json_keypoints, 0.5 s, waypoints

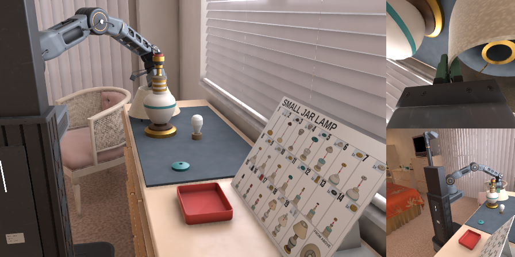R 391 -457 136, -43 -16 -89, 84 30 -46, 6. Base. Camera -1107 -350 498, 93 -16 -33, -17 -99 0
{"arm": {"points": [442.6, -438.7, 242.5, 380.1, -461.2, 141.7, 401.5, -453.4, 130.0]}, "base": [0.0, 0.0, 0.000]}

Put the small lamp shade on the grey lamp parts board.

{"arm": {"points": [441.6, -437.3, 220.0, 381.7, -458.9, 117.8, 398.5, -452.8, 108.7]}, "base": [-0.1, 0.0, 0.000]}
